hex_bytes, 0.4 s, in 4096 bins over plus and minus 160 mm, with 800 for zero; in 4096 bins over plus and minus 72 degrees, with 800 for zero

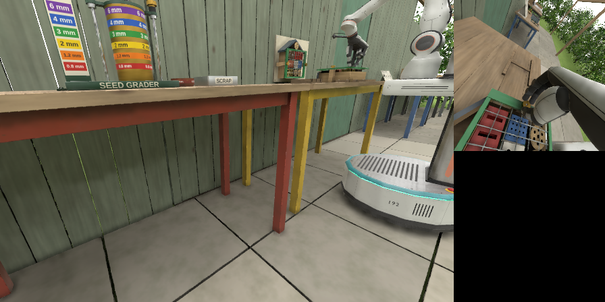R 949 -114 1569, 3 100 2, 89 -3 45, 16, tips 22 48 176, 33 84 178, 8 86 177, -14 61 80, -31 59 72. Base. Camera 807, -1 33 94, 100 2 0

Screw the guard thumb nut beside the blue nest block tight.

80E8108058077D4C94FEC800800800800800800800800800800800800800800800800800800
